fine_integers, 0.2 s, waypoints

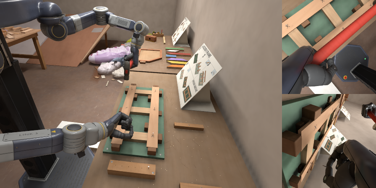R 546 -162 96, 90 14 -41, -15 99 1, 0, tips 17 40 106, 20 51 108, 6 44 66, -10 42 59, -21 40 53. L 421 221 188, -80 -21 -56, -60 28 75, 0, tips 35 -65 102, 21 -42 64, 5 -40 64, -10 -37 60, -22 -34 57. Base. Camera 604 -616 573, -7 83 -55, 99 10 3
54597,-16167,9608,-1376,19848,1051,0,1741,3961,10592,1978,5124,10763,625,4391,6607,-990,4189,5933,-2124,4043,5323,42065,22090,18805,14123,-17000,-4932,0,3478,-6512,10161,2066,-4201,6367,523,-4011,6380,-978,-3682,5998,-2219,-3415,5729,0,0,0

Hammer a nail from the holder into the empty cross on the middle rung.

50957,-7938,9748,-2021,19504,1556,0,1841,4161,10592,1974,4905,10613,625,4391,6707,-1010,4210,5943,-2124,4043,5423,42080,22079,18898,14166,-16923,-4681,0,3448,-6569,10120,2048,-4228,5981,482,-4142,6119,-1062,-4357,5262,-2303,-4029,4740,0,-58,-2
